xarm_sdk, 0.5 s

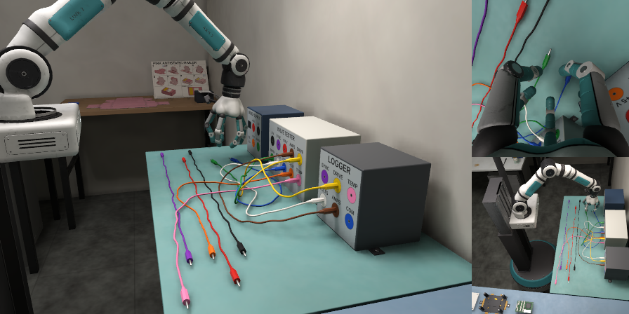R 601 145 83, -15 7 -99, 90 -40 -16, 74, tips 0 -34 147, 34 -11 147, 38 52 147, -22 30 147, -34 -11 147. Base. Camera 217 -1003 393, 33 90 -29, 94 -35 -1
arm.set_servo_cartesian([600.6, 144.9, 83.3, -170.6, -0.1, 66.1])
arm.set_gripper_position(399)
arm.move_thumb(0.0, -34.3, 146.8)
arm.move_index(34.2, -10.8, 147.0)
arm.move_middle(38.0, 51.8, 147.1)
arm.move_ring(-21.5, 29.6, 146.9)
arm.move_little(-34.4, -10.8, 147.0)
base.move(0.0, 0.0, 0.0)

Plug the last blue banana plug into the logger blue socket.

arm.set_servo_cartesian([649.4, 124.3, 83.5, -178.2, -5.6, 84.5])
arm.set_gripper_position(269)
arm.move_thumb(0.0, -19.7, 143.8)
arm.move_index(16.6, -5.4, 143.1)
arm.move_middle(31.2, 43.9, 146.1)
arm.move_ring(-10.1, 15.0, 143.1)
arm.move_little(-16.3, -5.4, 143.2)
base.move(-0.1, 0.0, 0.0)
